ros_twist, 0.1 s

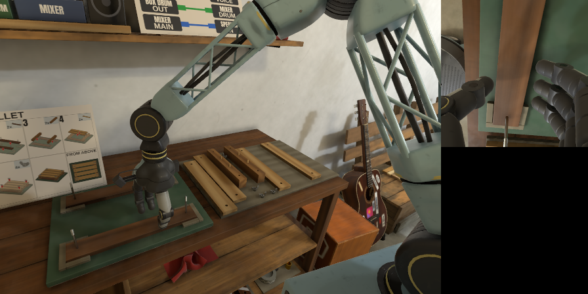R 483 445 71, 2 3 -100, 96 27 2, 57, tips 0 -42 175, 30 38 178, 0 38 178, -30 39 178. Base. Camera -59 470 546, 84 -32 -45, -33 -94 6

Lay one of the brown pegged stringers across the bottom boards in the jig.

twist: {linear: {x: 0.058, y: -0.174, z: 0.127}, angular: {x: -0.01, y: 0.00, z: 0.69}}
gripper: {position: 0.047}
thumb: {thumb_x: 0.000, thumb_y: -0.043, thumb_z: 0.004}
index: {index_x: 0.000, index_y: -0.027, index_z: 0.001}
middle: {middle_x: 0.000, middle_y: -0.022, middle_z: 0.000}
ring: {ring_x: 0.000, ring_y: 0.028, ring_z: 0.001}
cmd_vel: {linear: {x: 0.000, y: 0.000}, angular: {z: 0.00}}
